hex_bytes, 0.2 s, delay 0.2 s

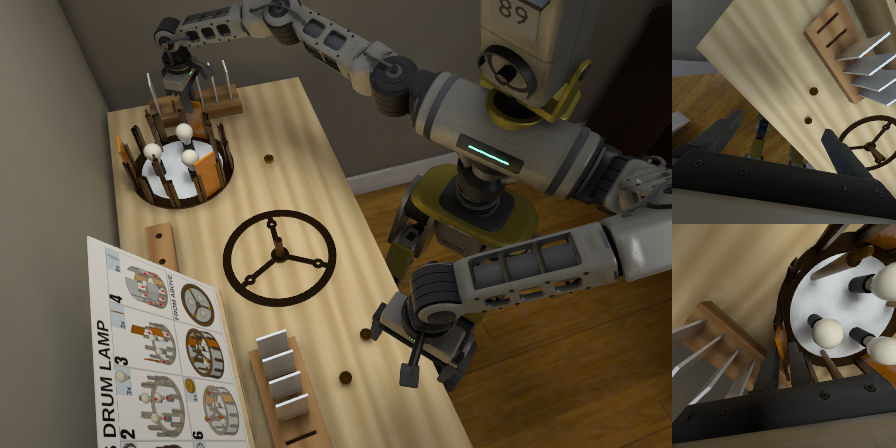R -361 847 985, 0 100 0, -19 0 -98, 15. L 144 723 265, 0 100 0, -83 0 55, 110. Base. Camera 969, 3 81 58, 100 -4 0

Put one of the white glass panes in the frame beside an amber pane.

84D87B6547FE8017E2CDD800800800800800800000800800800
